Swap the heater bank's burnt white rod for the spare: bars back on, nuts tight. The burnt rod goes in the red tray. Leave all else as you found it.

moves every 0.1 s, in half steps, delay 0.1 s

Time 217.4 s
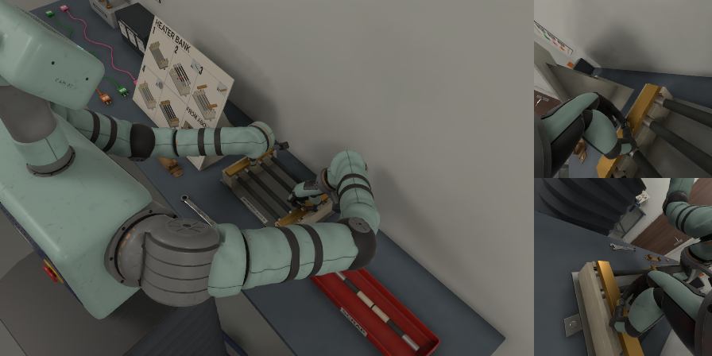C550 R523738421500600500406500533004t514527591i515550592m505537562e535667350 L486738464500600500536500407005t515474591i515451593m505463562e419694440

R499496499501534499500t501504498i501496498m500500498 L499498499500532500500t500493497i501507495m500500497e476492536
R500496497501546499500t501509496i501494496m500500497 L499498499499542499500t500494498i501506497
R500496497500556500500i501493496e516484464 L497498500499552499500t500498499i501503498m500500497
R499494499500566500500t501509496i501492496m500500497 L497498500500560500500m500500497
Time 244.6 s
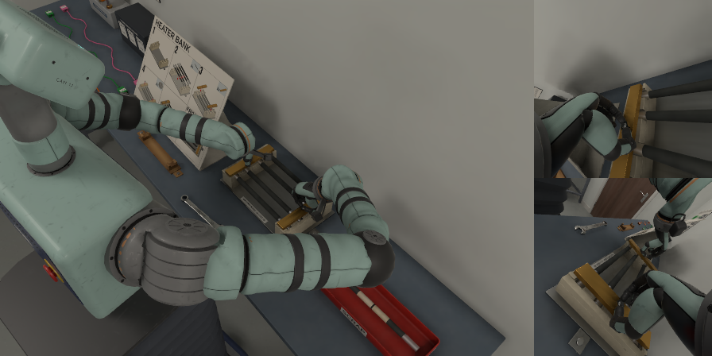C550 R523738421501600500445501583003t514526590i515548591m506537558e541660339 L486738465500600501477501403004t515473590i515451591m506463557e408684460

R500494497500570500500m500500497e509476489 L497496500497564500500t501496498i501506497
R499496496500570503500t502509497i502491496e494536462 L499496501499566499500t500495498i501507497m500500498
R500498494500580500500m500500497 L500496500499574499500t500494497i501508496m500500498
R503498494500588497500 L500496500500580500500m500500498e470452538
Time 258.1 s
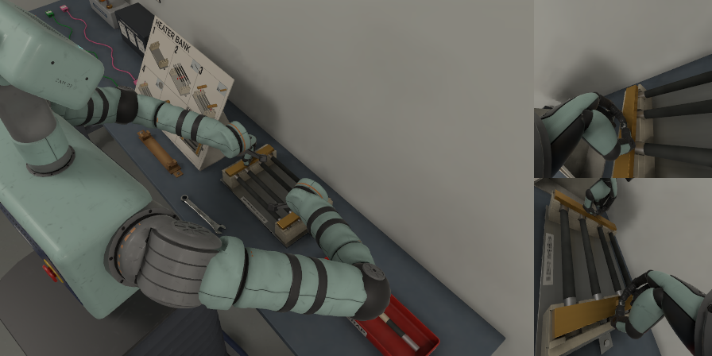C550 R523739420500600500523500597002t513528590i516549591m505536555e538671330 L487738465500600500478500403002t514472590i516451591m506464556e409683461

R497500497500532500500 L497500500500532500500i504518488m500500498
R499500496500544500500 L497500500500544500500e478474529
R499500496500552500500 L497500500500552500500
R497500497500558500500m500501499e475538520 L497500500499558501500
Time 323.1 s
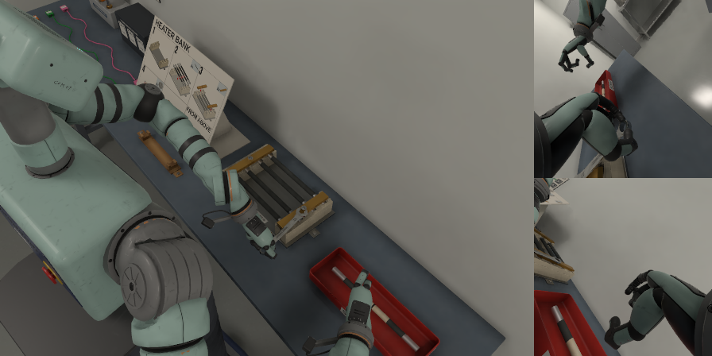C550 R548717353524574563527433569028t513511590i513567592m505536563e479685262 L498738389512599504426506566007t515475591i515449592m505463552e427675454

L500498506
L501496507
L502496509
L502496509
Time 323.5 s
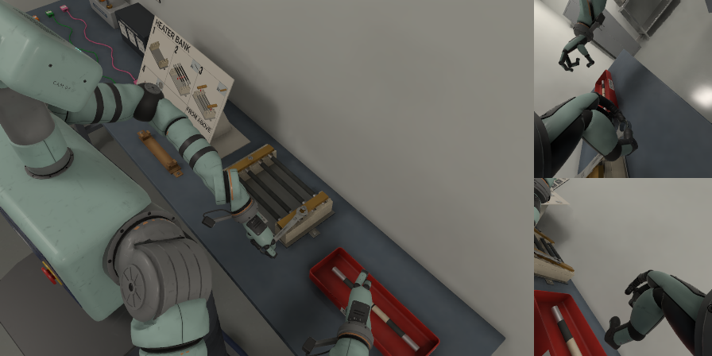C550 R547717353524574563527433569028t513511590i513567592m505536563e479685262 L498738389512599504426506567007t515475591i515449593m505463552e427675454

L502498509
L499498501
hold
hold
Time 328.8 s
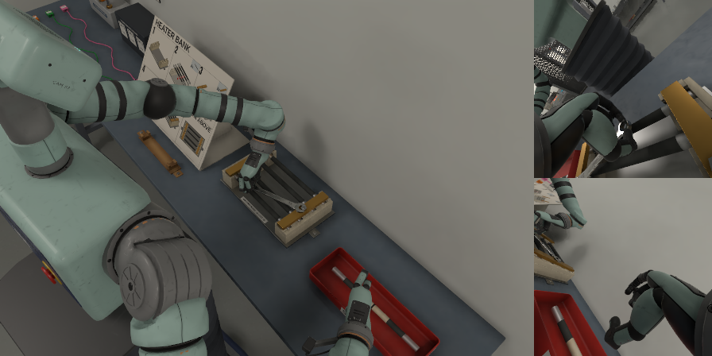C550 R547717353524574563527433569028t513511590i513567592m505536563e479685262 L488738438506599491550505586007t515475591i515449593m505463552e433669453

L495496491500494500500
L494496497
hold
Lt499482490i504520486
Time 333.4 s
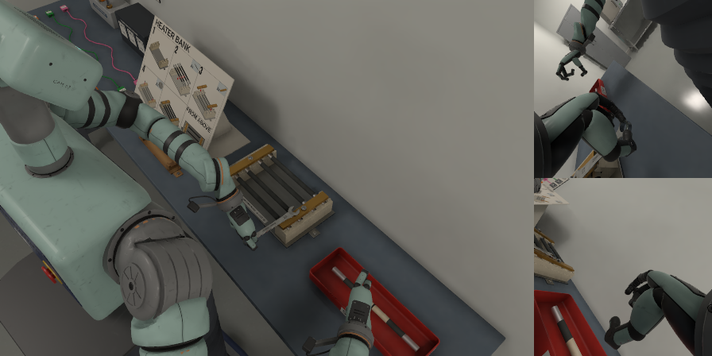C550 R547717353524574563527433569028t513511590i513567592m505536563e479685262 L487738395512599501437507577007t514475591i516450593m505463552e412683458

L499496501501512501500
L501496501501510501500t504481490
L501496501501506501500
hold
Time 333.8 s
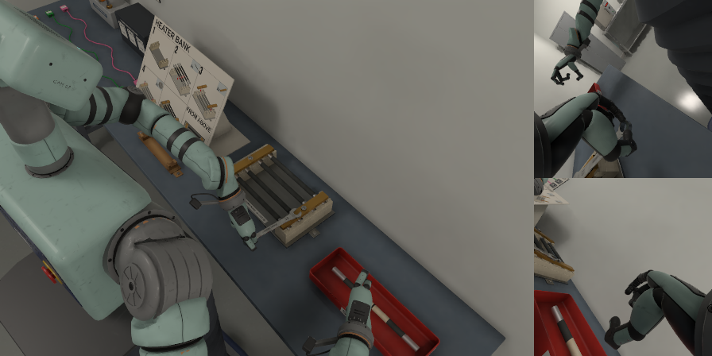C550 R548717353524574563527433569028t513511590i513567592m505536563e479685262 L488738395511599502443505582007t514476591i516450593m505463552e415680459

hold
hold
hold
L497498500500506500500
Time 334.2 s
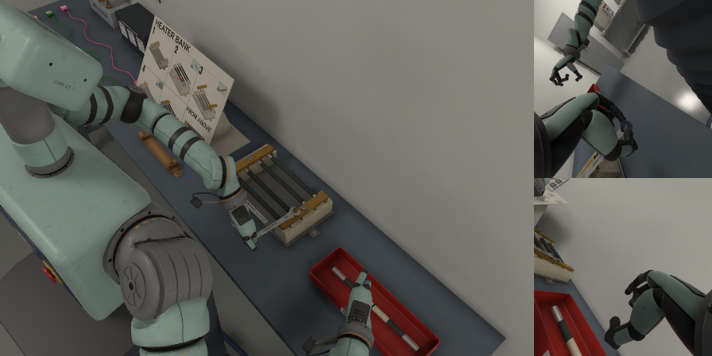C550 R547717353524574563527433569028t513511590i513567592m505536563e479685262 L488738395511599502444505582007t515476592i516450593m505463552e415680459

L496498498499510499500
L497498500499508499500
L500498503500506500500
L500496503500504500500
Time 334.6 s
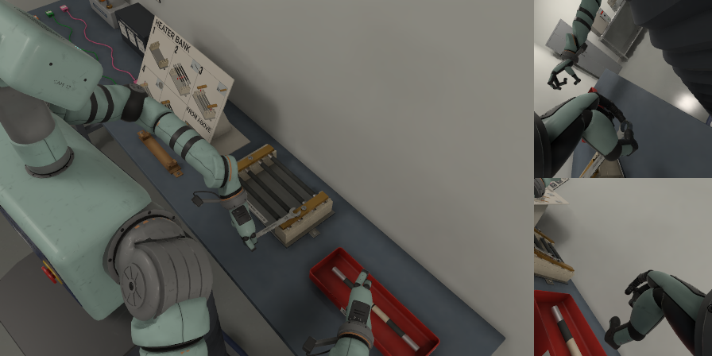C550 R548717353524574563527433569028t513511590i513567592m505536563e479685262 L488738395511599501449505586007t516476592i516450592m505463552e416679459

hold
hold
hold
hold
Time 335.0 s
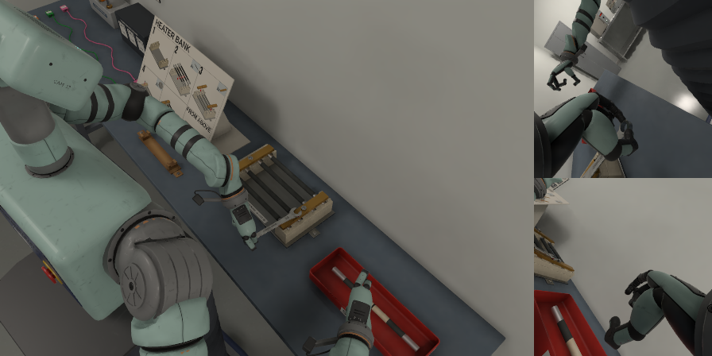C550 R548717353524574563527433569028t513511590i513567592m505536563e479685262 L488738395511599501449505586007t516476591i516450592m505463552e416679459

L497498500507506493500
L497498500512508486500
L497498500509506489500
hold
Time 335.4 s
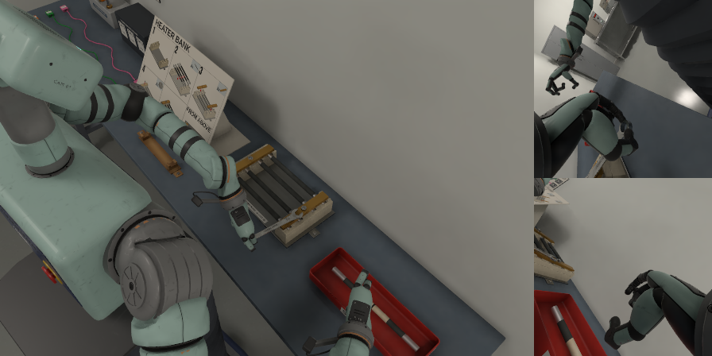C550 R548717353524574563527433569028t513511590i513567592m505536563e479685262 L488738395517598506453503588007t516476591i516450592m505463552e416679459

hold
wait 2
L499496501
L501496504
L503496506
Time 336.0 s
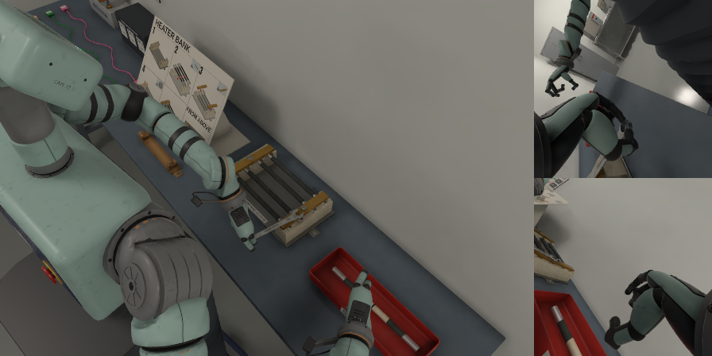C550 R548717353524574563527433569028t513511590i513567592m505536563e479685262 L488738396518598506454503589007t516476591i516450592m505463552e416679459

L503498506
L501498504499500499500
L501496504
hold
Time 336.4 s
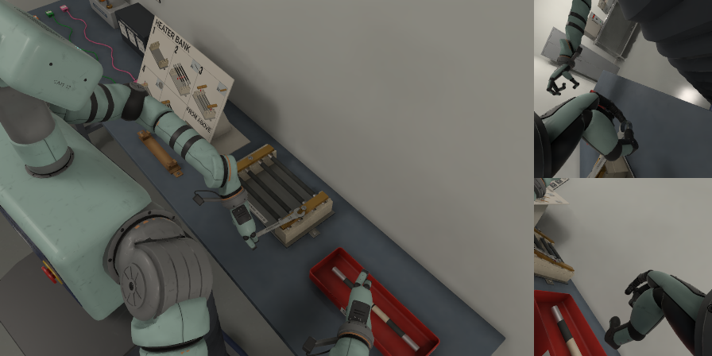C550 R548717353524574563527433569028t513511590i513567592m505536563e479685262 L489738397518598506454504588007t516476591i516450592m505463552e416679460

L500498503
L501498504
hold
L500496503t501480489i503518488
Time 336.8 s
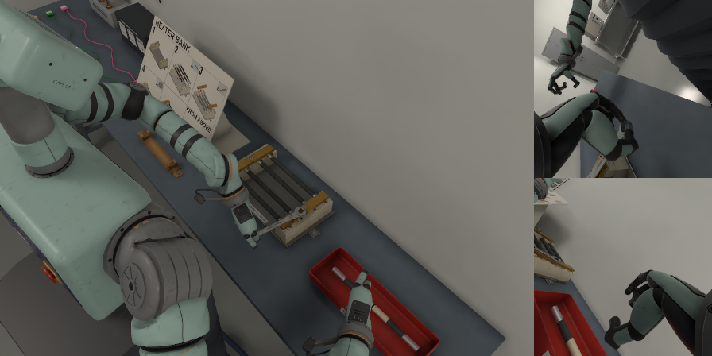C550 R548717353524574563527433569028t513511590i513567592m505536563e479685262 L490738398519598506454504589007t516476592i516450592m505463552e416679460

L501498504
L501498504
L501496504
L499498501
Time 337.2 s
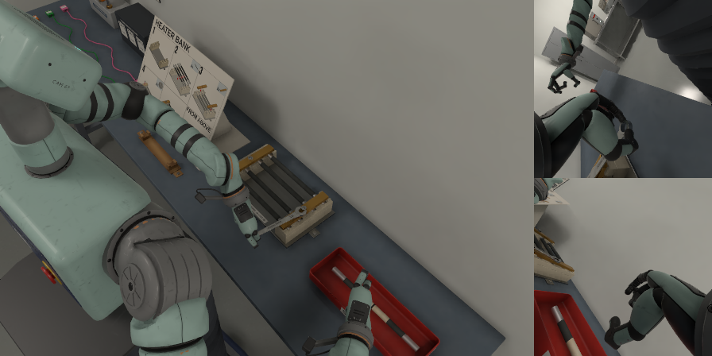C550 R547717353524574563527433569028t513511590i513567592m505536563e479685262 L490738398519598506454504588007t516476591i516450592m505463552e416678460

hold
hold
hold
hold
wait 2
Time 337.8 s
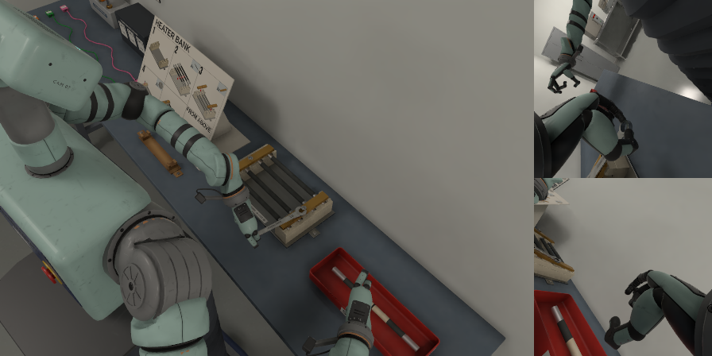C550 R547717353524574563527433569028t513511590i513567592m505536563e479685262 L490738398519598506453504588007t516476591i516450593m505463552e416678460

hold
L500498500500498500500
L501498499500496500500
L503496500
L503496500500498500500
L503498500500496500500
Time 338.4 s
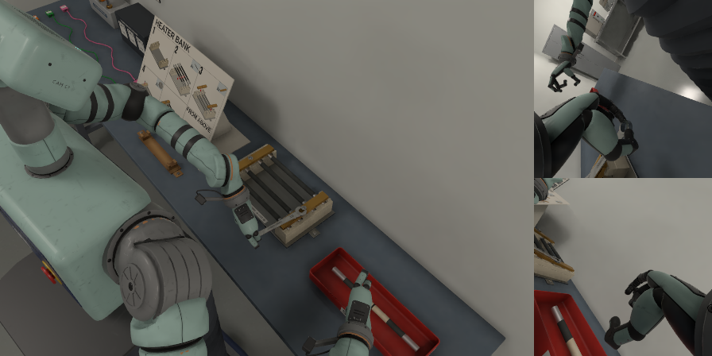C550 R547717353524574563527433569028t513511590i513567592m505536563e479685262 L491738398518598506452503587007t516476591i516450593m505463552e417679459

hold
hold
hold
L492498512499510499500
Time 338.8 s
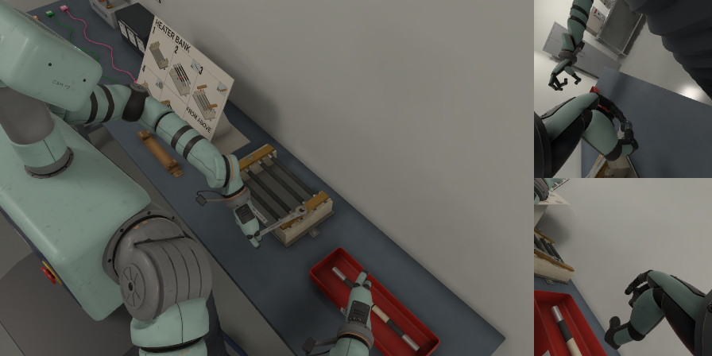C550 R547717353524574563527433569028t513511590i513567592m505536563e479685262 L491738397518598507450503587007t516476591i516450593m505463552e417679459

L485498525499520499500
L483498529500522500500
L483498532500522500500
L483498535500524500500
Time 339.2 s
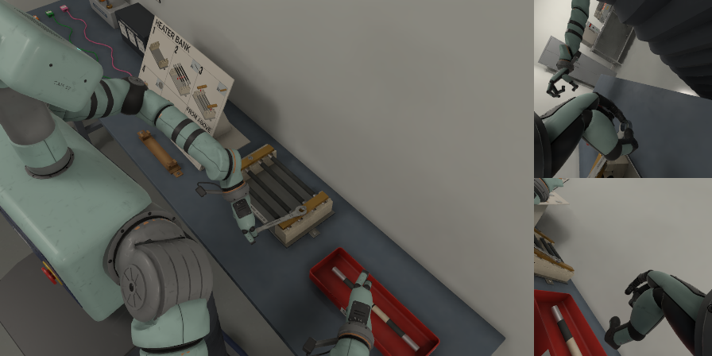C550 R548717353524574563527433569028t513511590i513567592m505536563e479685262 L488738402519598503464504593007t516475591i516449593m505463552e415675463

L483498535500524500500
L486498535500524500500
L487498533500524500500
L490498534500522500500
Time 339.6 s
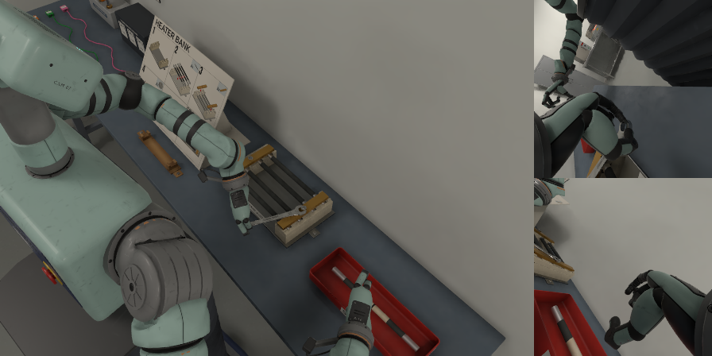C550 R548717353524574563527433569028t513511590i513567592m505536563e479685262 L486738408519598500480504598007t516475591i515449593m505463552e414674464

L492498529500518500500
L494498520501512499500
hold
L497498508
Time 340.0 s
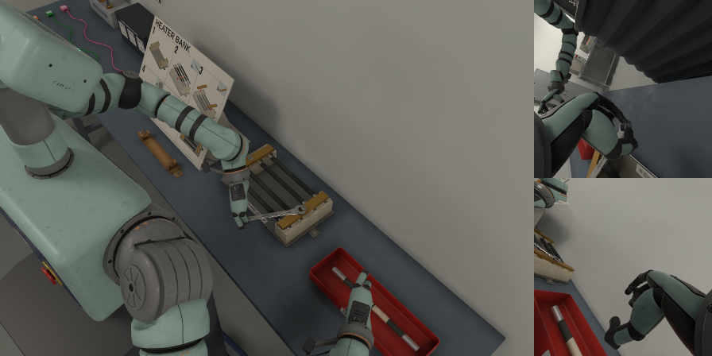C550 R547717353524574563527433569028t513511590i513567592m505536563e479685262 L485738412519598498491504599007t516475591i515448593m505463552e413674465

L497498508500500500500
hold
L497498506t500483490
L497498500500496500500t499485491i503517488
L497498494500492500500t499486492i503516490
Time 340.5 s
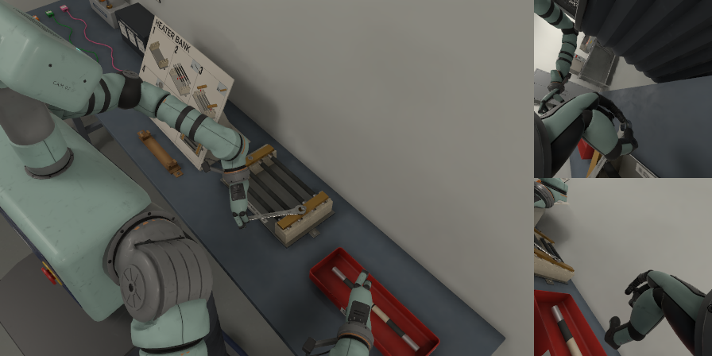C550 R547717353524574563527433569028t513511590i513567592m505536563e479685262 L485738412519598498490504599007t516475591i515449593m505463552e413674465

L499498490500492500500t499487492
L500498489500492500500t500487493i503515491
Lt500487493i503514491
L497496497i503513492
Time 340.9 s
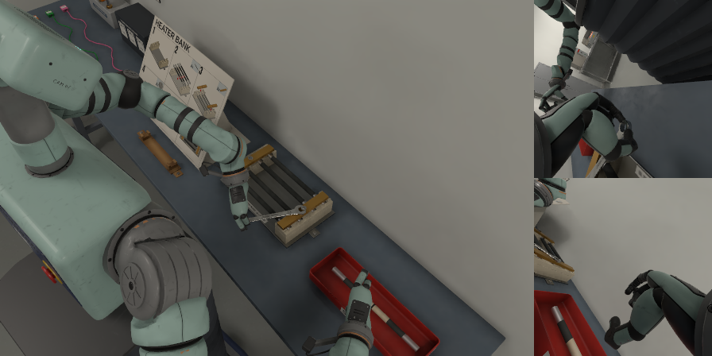C550 R547717353524574563527433569028t513511590i513567592m505536563e479685263 L485738410519598499483504599007t515476591i515449593m505463552e414674465

Lt500487494
Lt499488494
hold
L493498498
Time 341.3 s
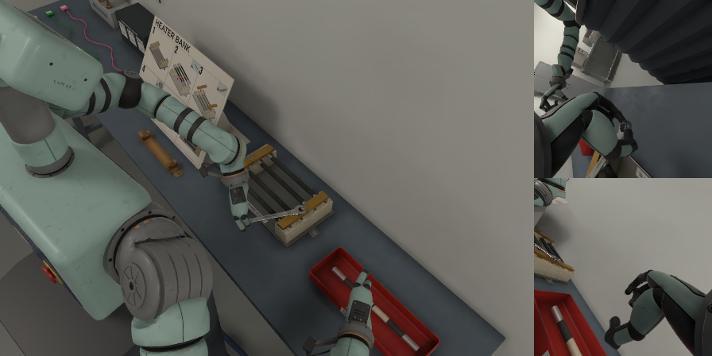C550 R548717353524574563527433569028t513511590i513567592m505536563e479685262 L485738409519598499483504599007t515476591i515449592m505463552e414674465

L490498495
L489498494
L489496494
L490496495
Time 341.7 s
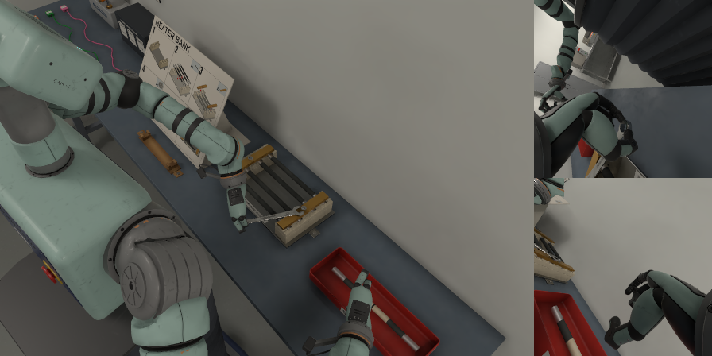C550 R548717353524574563527433569028t513511590i513567592m505536563e479685262 L483738408519598499483504599007t514476591i515449592m505463552e413674465

L492498497
L493498498
hold
hold
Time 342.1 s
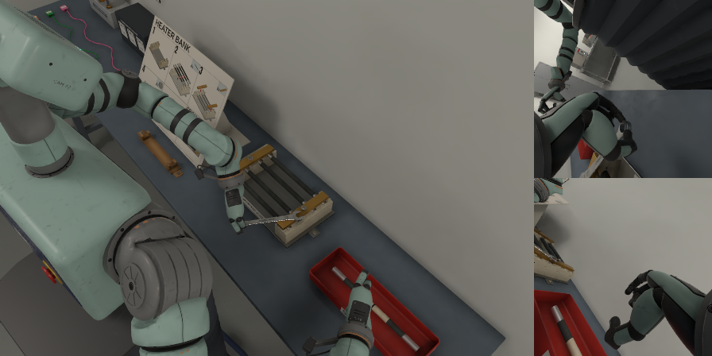C550 R548717353524574563527433569028t513511590i513567592m505536563e479685262 L482738408519598499484504599007t514476591i515449593m505463552e412674465

hold
L486496497i503512493
L476492495499500501500
L479482498498500504500t501489495i501511494
L486468499498502504500i496510494
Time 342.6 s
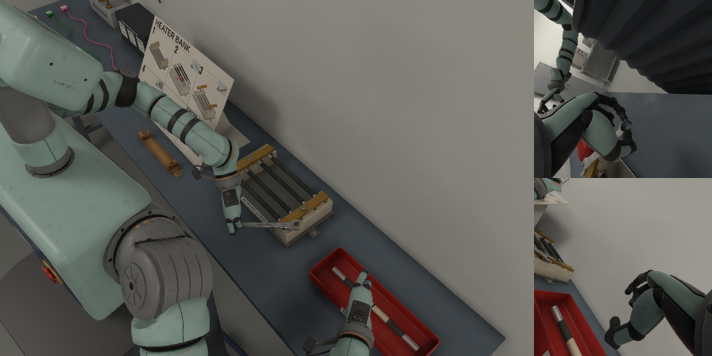C550 R548717353524574563527433569028t513511590i513567592m505536563e479685262 L479738407518598499483504599006t512475591i523451592m505463552e410673467

L497448500498502507500t504490495
L508428503498500507500
L517420503500500508500
L524420505498500510500
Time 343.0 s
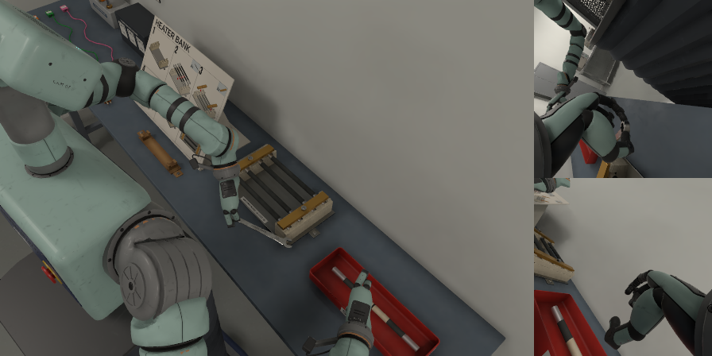C550 R548717353524574563527433569028t513511590i513567592m505536563e479685262 L480725407513599498484504599007t512475591i518449593m505463552e414663470

L534424507497500508500t503491495i499510494
L542428507498500510500
L551432508498500510500t502490495
L555438509498500507500
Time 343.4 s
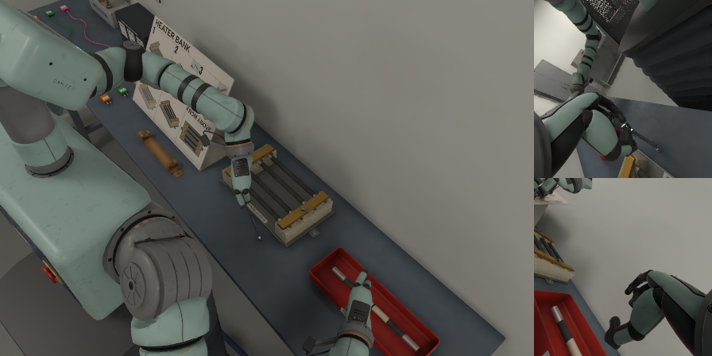C550 R547717353524574563527433569028t513511590i513567592m505536563e479685262 L487711409507600497484504599007t515476591i515449593m505463552e421656469

L548438508500500506500
L529438508500502506500
L493454510500518503500i502510494e511468498
L457472512500538500500
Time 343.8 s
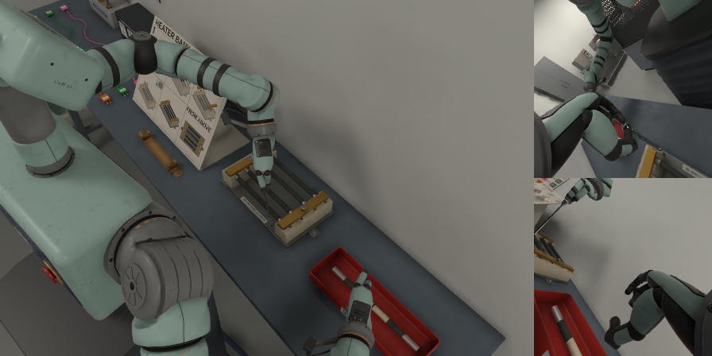C550 R548717353524574563527433569028t513511590i513567592m505536563e479685262 L497696411500600496487504599007t516476591i515449592m505463552e430646465

L441486516500548500500
L440496517500552500500
L441498516500554500500
L440500515500554500500
